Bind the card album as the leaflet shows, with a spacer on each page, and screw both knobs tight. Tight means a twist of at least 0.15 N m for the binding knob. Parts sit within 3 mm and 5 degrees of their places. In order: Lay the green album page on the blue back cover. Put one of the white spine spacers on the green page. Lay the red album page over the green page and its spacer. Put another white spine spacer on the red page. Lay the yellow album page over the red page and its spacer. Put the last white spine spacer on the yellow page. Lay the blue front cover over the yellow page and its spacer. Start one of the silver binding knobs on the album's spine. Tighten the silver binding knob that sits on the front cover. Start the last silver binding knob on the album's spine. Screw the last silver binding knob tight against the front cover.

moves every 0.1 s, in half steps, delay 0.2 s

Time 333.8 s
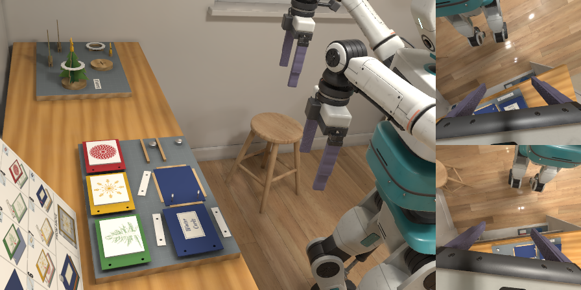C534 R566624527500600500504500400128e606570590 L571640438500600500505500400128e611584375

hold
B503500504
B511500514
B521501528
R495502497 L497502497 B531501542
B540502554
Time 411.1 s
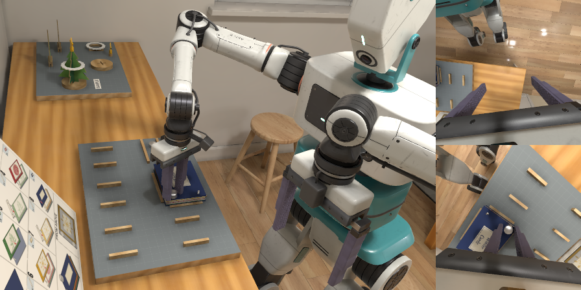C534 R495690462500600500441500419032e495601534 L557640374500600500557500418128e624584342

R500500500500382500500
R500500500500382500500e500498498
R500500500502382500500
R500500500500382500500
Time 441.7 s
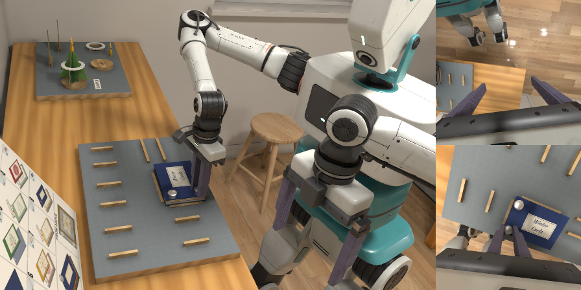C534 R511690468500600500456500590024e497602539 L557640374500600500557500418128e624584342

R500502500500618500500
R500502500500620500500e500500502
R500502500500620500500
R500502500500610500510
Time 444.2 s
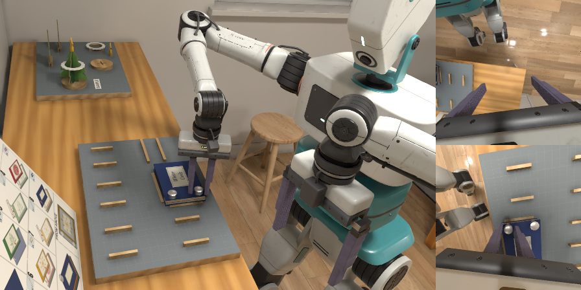C534 R511690468500600500401500485032e497602539 L557640374500600500557500418128e624584342

R500500500500382500500
R500500500500382500500
R500502500500382500500e500496498
R500500500500382500500
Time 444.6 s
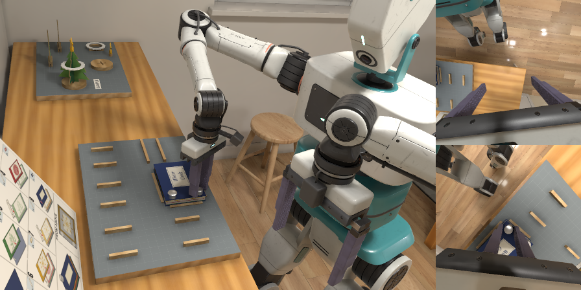C534 R512690468500600500459500409032e497603539 L557640374500600500557500418128e624584342

R500500500500382500500
R500500500502382500500
R500500500500380500500e499500494
R500500500500380500500
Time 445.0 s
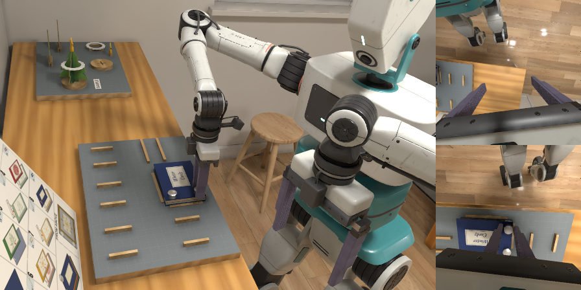C534 R512690468500600500545500410032e497603539 L557640374500600500557500418128e624584342

R500500500500382500500
R500500500500390500485e500496498
R500500500500430500500
hold
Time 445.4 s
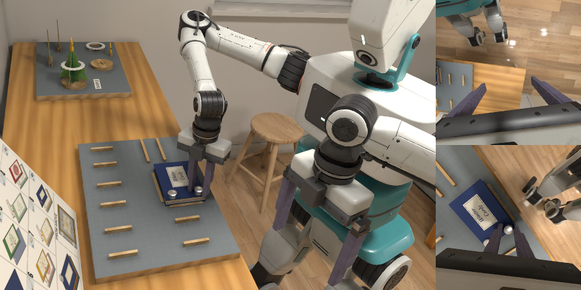C534 R512690468501600500598499478032e497602539 L557640374500600500557500418128e624584342

R500500500
hold
hold
R500500500500508500492
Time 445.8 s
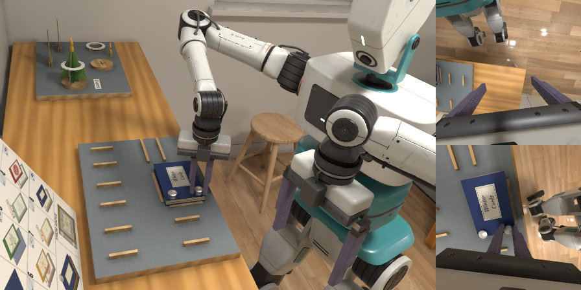C534 R512690468500600500600500498024e497602539 L557640374500600500557500418128e624584342

R500500500500548500500
R500500500500594500500
R500500500500614500500e500498500
R500500500500618500500
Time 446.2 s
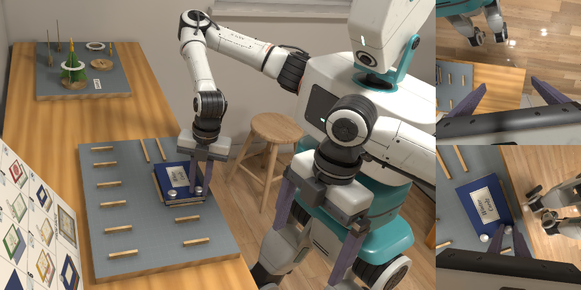C534 R512690468500600500593500463024e497603539 L557640374500600500557500418128e624584342

R500500500500618500500
R500500500500618500500e500498498
R500500500500618500500
R500500500500618500500
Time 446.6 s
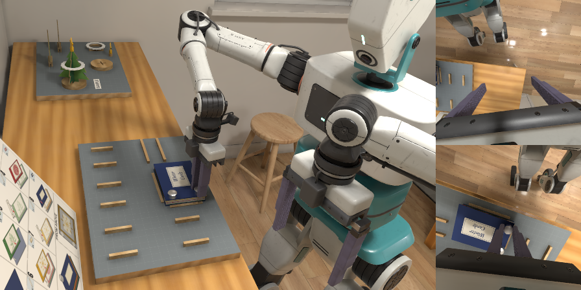C534 R512690468500600500531500405024e497602539 L557640374500600500557500418128e624584342

R500500500500618500500e500500498
R500500500500618500500
R500500500500618500500
R500500500500620500500e500496500
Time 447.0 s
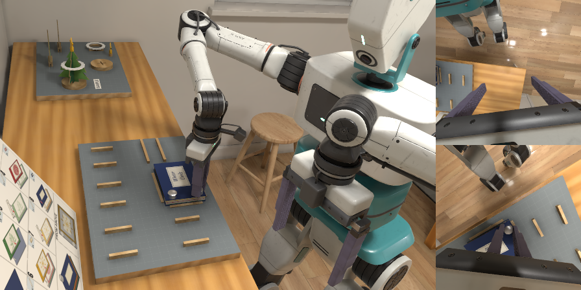C534 R512690468500600500456500410024e497602539 L557640374500600500557500418128e624584342

R500500500500620500500
R500500500500618498500
R500500502500618498500
R500502502500618500500e500498500
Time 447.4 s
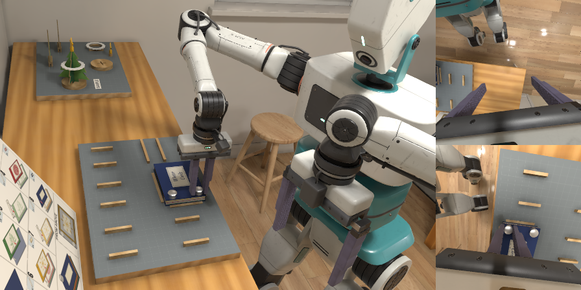C534 R512690468500600500401500489024e497603539 L557640374500600500557500418128e624584342

R500502500500618500500
R500500500500618500500
R500500500500618500500e500500500
R500500500500618500500
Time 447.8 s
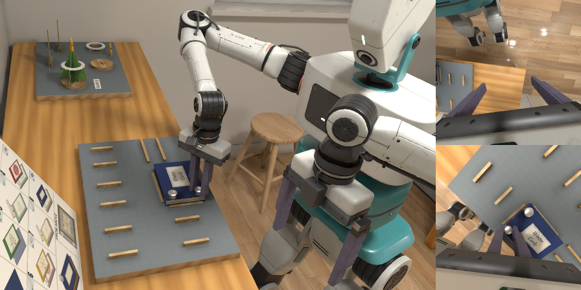C534 R512690468500600500428500570024e497603539 L557640374500600500557500418128e624584342

R500500500500618500500
R500500500500618500500e500498502
R500500500500620500500
R500500500500620500500
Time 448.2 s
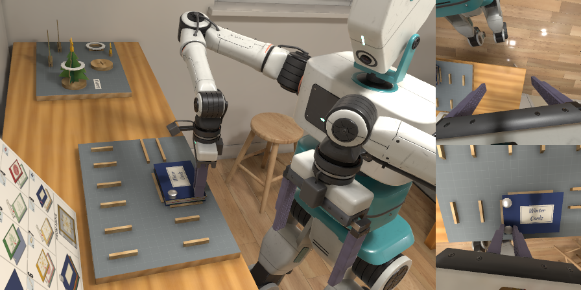C534 R512690468500600500509500600024e497603539 L557640374500600500557500418128e624584342

R500502500500618500500e500496502
R500502500500610500510
R500500500500568500508
R500500500500524500500
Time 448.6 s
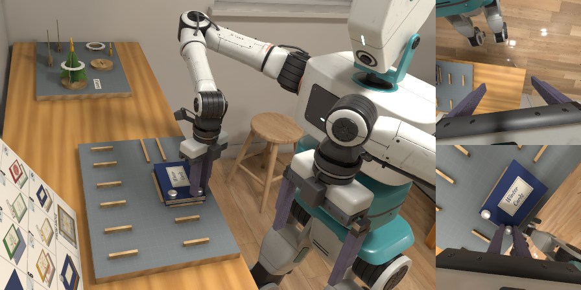C534 R512690468500600500576500565024e497603539 L557640374500600500557500418128e624584342

R500500500500504500500
hold
hold
hold
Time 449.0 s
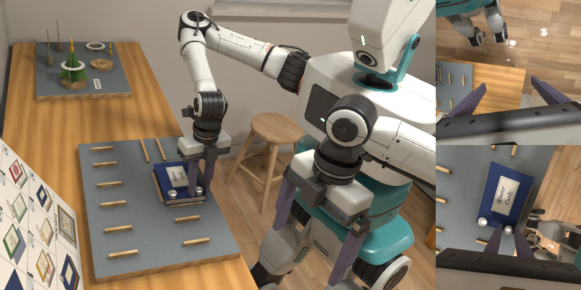C534 R512690468500600500587500549032e497603539 L557640374500600500557500418128e624584342

hold
R500500500500450500500
R500500500500402500500
R500500500500384500500e500496500
R500500500500382500500
R500498498500382500500
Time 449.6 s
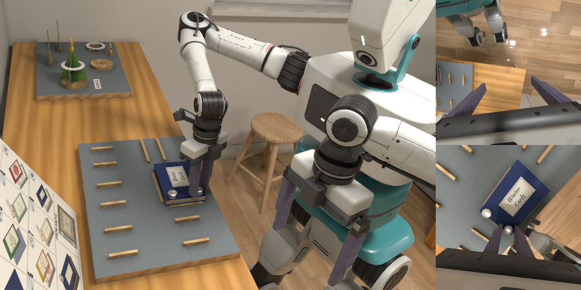C534 R512690468500600500556500583032e497603539 L557640374500600500557500418128e624584342

R500500500500382500500e500500498
R500500500500380500500
R500500500500380500500
R500500500500382500500e500496498
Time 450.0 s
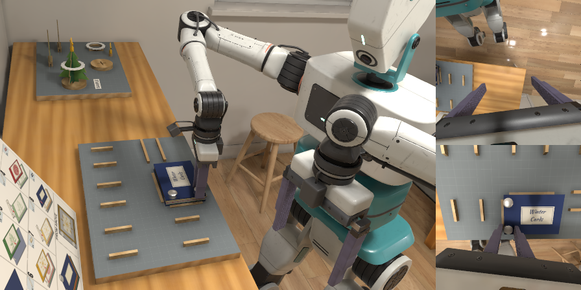C534 R512690468500600500471500596032e497603539 L557640374500600500557500418128e624584342

R500500500500382500500
R500500500500382500500
R500500500500382498500e500498500
R500500500500382498500
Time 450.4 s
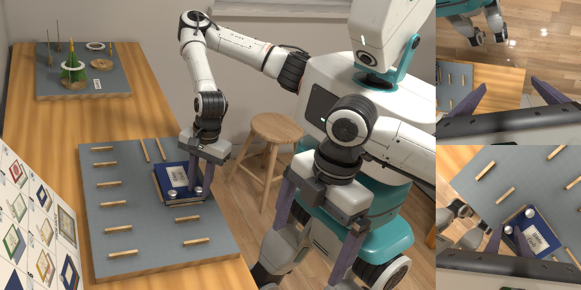C534 R512690468500600500404500528032e497603539 L557640374500600500557500418128e624584342

R498500500500382500500
R500500500500382500500e500500502
R500500500500382500500
R500500500500380500500e500498500
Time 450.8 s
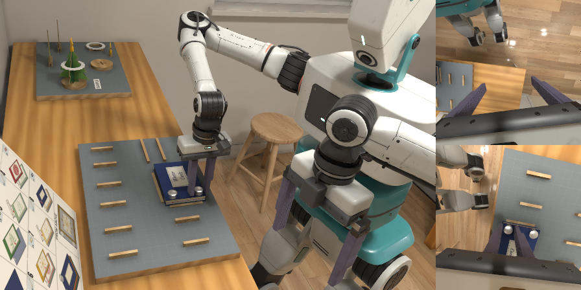C534 R512690468500600500418500443032e497603539 L557640374500600500557500418128e624584342

R500500500500380500500
R500500500500382500500e500496498
R500500500500382500500
R500500500500382500500
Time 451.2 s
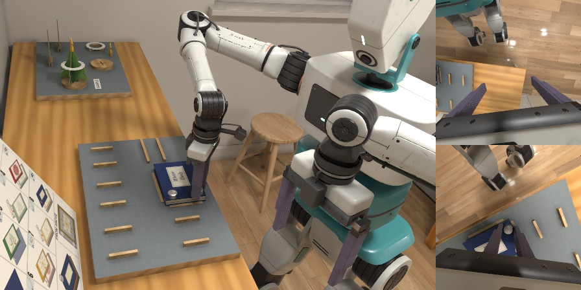C534 R512690468500600500493500400032e497603539 L557640374500600500557500418128e624584342

R500500500500382500500e500498498
R500500500500382500500
R500500500500382500500
R500500500500382500500e500498498
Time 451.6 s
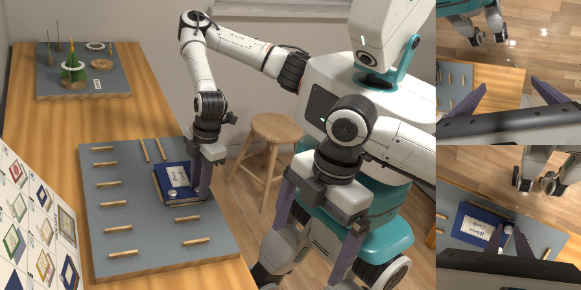C534 R512690468500600500573500431032e497602539 L557640374500600500557500418128e624584342

R500500500500390500485
R500500500500430500500
R500500500500474500500
hold
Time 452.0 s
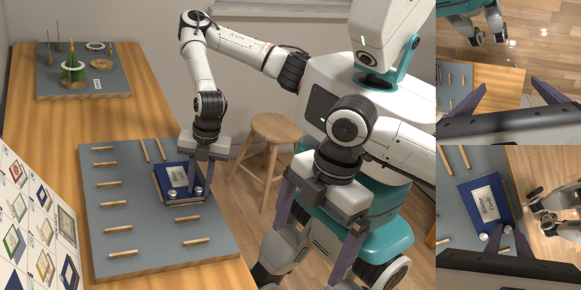C534 R512690468500600500600500498032e497602539 L557640374500600500557500418128e624584342

hold
hold
R500500500500508500492
R500500500500550500500
R500500500500594500500e500496498
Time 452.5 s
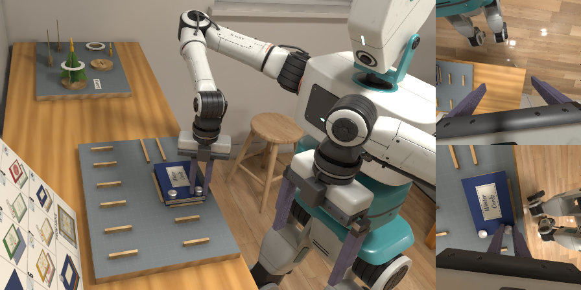C534 R512690468500600500600500499024e497603539 L557640374500600500557500418128e624584342

R500500500500614500500
R500500500500618500500
R500500500500618500500e500500500
R500500500500618500500
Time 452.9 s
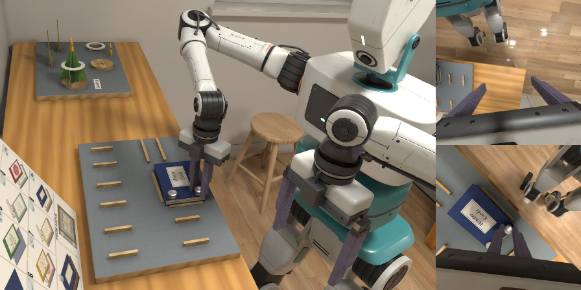C534 R512690468500600500577500436024e497602539 L557640374500600500557500418128e624584342

R500500500500618500500
R500500500500618500500e500498500
R500500500500618498500
R500500500500618498500
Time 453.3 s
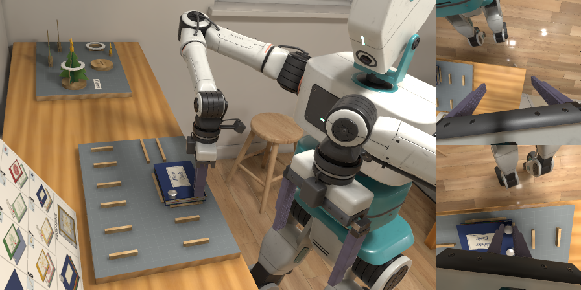C534 R512690468500600500488500401024e497603539 L557640374500600500557500418128e624584342

R500500500500618500500e499500496
R500500500500620500500
R500500500500620500500e500496498
R500500500500618500500
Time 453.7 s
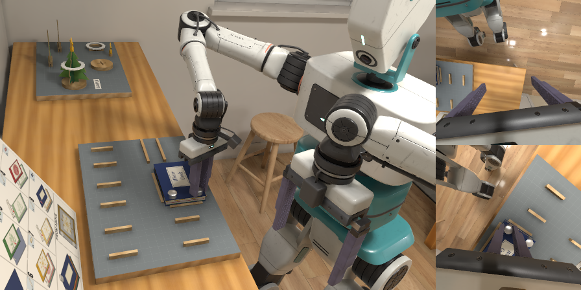C534 R512690468500600500422500437024e497603539 L557640374500600500557500418128e624584342

R500500500500618500500
R500500500500618500500e500500500
R500500500500618500500
R500500500500618500500
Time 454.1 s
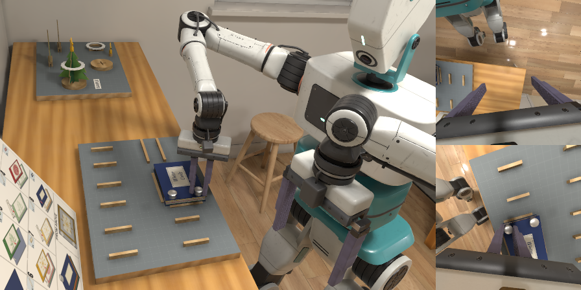C534 R512690468500600500402500521024e497603539 L557640374500600500557500418128e624584342

R500500500500618500500e500498502
R500500500500618500500
R500500500500618500500
R500500500500618500500e500498500
